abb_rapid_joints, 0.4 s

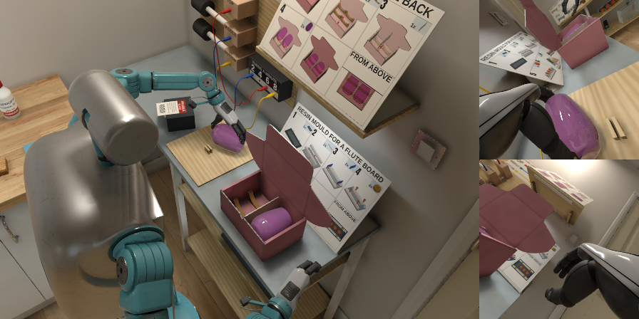R joints -19 48 3 121 11 -1 33, 465 -299 136, 72 27 -64, 61 22 77, 32, tips 15 23 124, 21 70 125, 4 70 125. L joints 59 59 -60 79 102 -58 -54, 524 343 71, 0 0 -100, -51 86 0, 96, tips 15 21 118, 21 -115 118, 4 -108 124. Torso joints 307. Base. Camera 43 -693 1204, 31 59 -74, 90 -44 2
T_ROB_R: MoveAbsJ [-19.4,48.1,3.4,120.9,11.0,-0.6,33.1], vmax, fine, tool0;
T_ROB_R: g_MoveTo 32.2;
T_ROB_R: Set_thumb [15.3,23.1,124.1];
T_ROB_R: Set_index [21.0,70.2,125.4];
T_ROB_R: Set_middle [4.2,70.3,125.2];
T_ROB_L: MoveAbsJ [59.2,59.4,-60.0,78.7,102.4,-58.2,-54.2], vmax, fine, tool0;
T_ROB_L: g_MoveTo 96.0;
T_ROB_L: Set_thumb [15.3,20.9,118.2];
T_ROB_L: Set_index [21.0,-115.4,117.9];
T_ROB_L: Set_middle [4.3,-108.0,124.0];
Set_torso [307.1];
Set_base [0.0,0.0,0.0];

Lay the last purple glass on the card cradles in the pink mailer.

T_ROB_R: g_MoveTo 32.3;
T_ROB_R: Set_thumb [15.3,22.7,124.2];
T_ROB_R: Set_index [21.0,70.0,125.7];
T_ROB_R: Set_middle [4.2,69.9,125.4];
T_ROB_L: MoveAbsJ [59.6,59.8,-59.9,79.2,102.4,-58.6,-53.7], vmax, fine, tool0;
T_ROB_L: Set_thumb [15.3,10.9,121.7];
T_ROB_L: Set_index [21.1,-109.0,121.4];
T_ROB_L: Set_middle [4.2,-102.3,125.4];
Set_base [-0.1,0.0,0.0];
